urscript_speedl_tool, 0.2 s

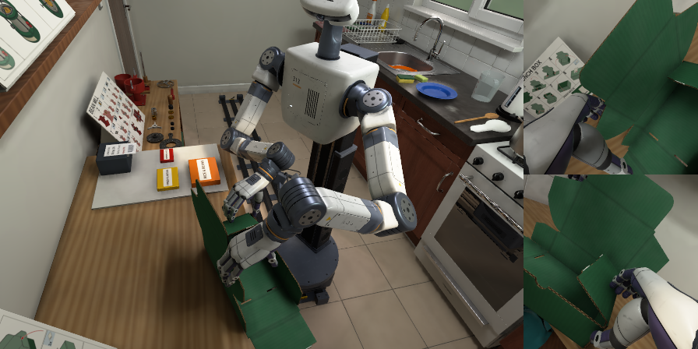R -23 715 657, -21 93 -28, -76 -34 -56, 74, tips 18 4 124, 21 95 123, 4 91 125, -13 91 122, -28 93 108. L 5 594 397, 9 100 1, 98 -9 16, 91, tips 15 6 125, 21 -100 125, 4 -100 125, -12 -101 122, -28 -99 105. Base. Camera 1654, 3 64 77, 100 -5 0

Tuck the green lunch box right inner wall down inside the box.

speedl(in_tool([0.007, 0.015, 0.020, 0.19, -0.39, -0.03]), a=5) # right
rq_move(63) # right
set_thumb([0.007, -0.008, 0.000]) # right
set_index([-0.005, -0.028, 0.010]) # right
set_middle([0.000, -0.005, 0.000]) # right
set_ring([0.000, 0.000, 0.000]) # right
set_little([0.000, 0.000, 0.000]) # right
speedl(in_tool([-0.023, 0.011, -0.001, 0.00, 0.00, 0.00]), a=5) # left
rq_move(14) # left
set_thumb([0.000, 0.000, 0.000]) # left
set_index([0.000, 0.000, 0.000]) # left
set_middle([0.000, 0.000, 0.000]) # left
set_ring([0.000, 0.000, 0.000]) # left
set_little([0.000, 0.000, 0.000]) # left
set_base([0.000, 0.000, 0.00])
